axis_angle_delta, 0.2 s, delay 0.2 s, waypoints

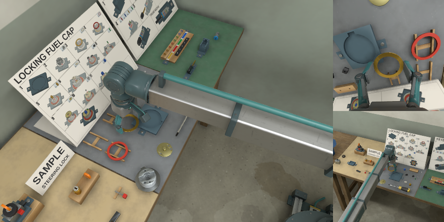R 866 -359 37, 0 0 -100, 65 76 0, 72. Base. Camera 748 157 828, -2 -58 -81, -100 2 1

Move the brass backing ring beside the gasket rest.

position: 10.8 5.3 -0.9; rotation: 0.00 0.00 1.00 3.3; gripper: 6.2
base: 0.0 0.1 0.0
